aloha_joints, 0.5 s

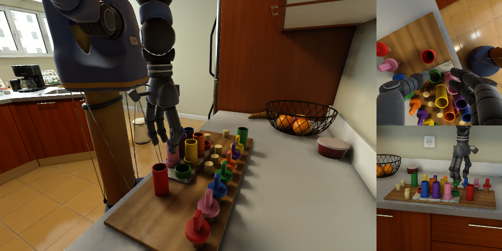R joints -5 109 -17 120 -63 6 -15, 482 -651 146, 0 0 -100, -70 71 0, 47, tips 0 -36 177, 15 34 178, -15 34 178. Torso joints 844. Base. Camera 616 -1074 365, -15 92 -37, 99 15 -2
[-0.083, 1.896, -0.290, 2.092, -1.091, 0.099, -0.264, 0.31, 0.000, -0.036, 0.177, 0.015, 0.034, 0.178, -0.015, 0.034, 0.178, 0.844, 0.000, 0.000, 0.000]

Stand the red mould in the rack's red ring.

[-0.030, 1.898, -0.398, 2.005, -1.055, 0.117, -0.296, 0.31, 0.000, -0.036, 0.177, 0.015, 0.034, 0.178, -0.015, 0.034, 0.178, 0.844, 0.000, 0.000, 0.000]
